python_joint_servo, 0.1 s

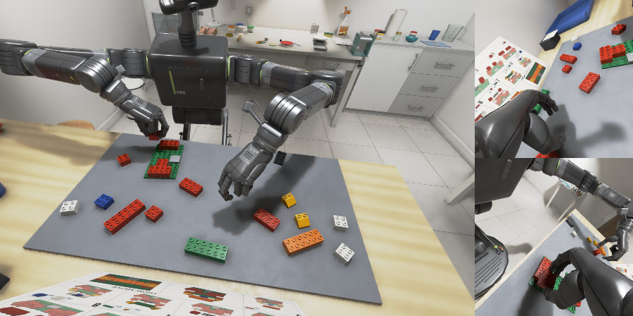R joints 124 51 -97 123 121 -57 -24, 379 -80 82, 0 0 -100, -3 100 0, 27, tips 15 25 124, 23 67 125, 6 67 125, -11 43 56, -22 42 51. L joints 114 49 -91 88 106 -62 -14, 597 194 82, -1 -1 -100, -62 79 0, 44, tips 15 -17 124, 24 -76 125, 7 -76 125, -10 -40 66, -22 -39 60. Torso joints 145. Base. Camera 965 172 525, -74 3 -68, -1 100 5
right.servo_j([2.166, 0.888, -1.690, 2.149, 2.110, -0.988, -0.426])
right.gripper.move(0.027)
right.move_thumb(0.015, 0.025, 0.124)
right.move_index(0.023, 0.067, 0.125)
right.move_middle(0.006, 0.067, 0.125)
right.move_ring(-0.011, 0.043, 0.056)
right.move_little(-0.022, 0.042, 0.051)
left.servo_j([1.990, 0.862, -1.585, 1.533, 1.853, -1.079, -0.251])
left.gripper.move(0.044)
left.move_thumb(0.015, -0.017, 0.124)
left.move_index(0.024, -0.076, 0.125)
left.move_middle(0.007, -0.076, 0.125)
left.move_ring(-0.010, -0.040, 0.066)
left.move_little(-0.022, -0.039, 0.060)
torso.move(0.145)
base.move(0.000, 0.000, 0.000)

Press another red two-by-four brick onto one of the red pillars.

right.servo_j([2.144, 0.808, -1.699, 2.088, 2.083, -0.952, -0.409])
right.gripper.move(0.012)
right.move_thumb(0.016, 0.039, 0.121)
right.move_index(0.023, 0.061, 0.124)
right.move_middle(0.006, 0.060, 0.123)
left.servo_j([1.983, 0.888, -1.615, 1.445, 1.820, -1.057, -0.243])
left.move_ring(-0.010, -0.040, 0.065)
left.move_little(-0.021, -0.039, 0.060)
torso.move(0.146)
